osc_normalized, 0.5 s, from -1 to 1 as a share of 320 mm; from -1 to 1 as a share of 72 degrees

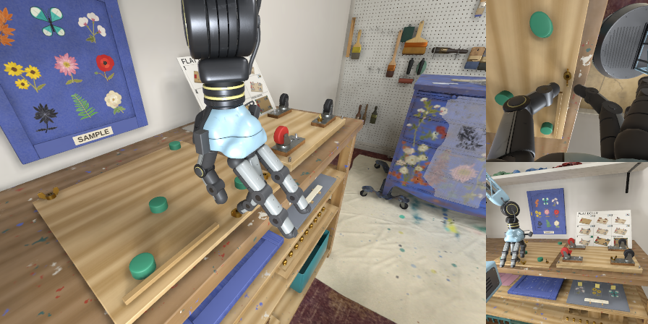R 539 21 60, 0 0 -100, -99 10 0, 25, tips 0 -26 175, 30 124 157, 0 23 178, -30 125 157. Base. Camera 357 304 321, 42 -77 -48, -89 -46 -4

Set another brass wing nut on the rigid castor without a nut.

[0.001, 0.002, -0.051, 0.002, 0.005, 0.014, 0.81, 0.000, 0.017, 0.002, 0.000, 0.000, 0.000, 0.000, -0.023, 0.000, 0.000, 0.000, 0.000, 0.000, 0.000, 0.000]
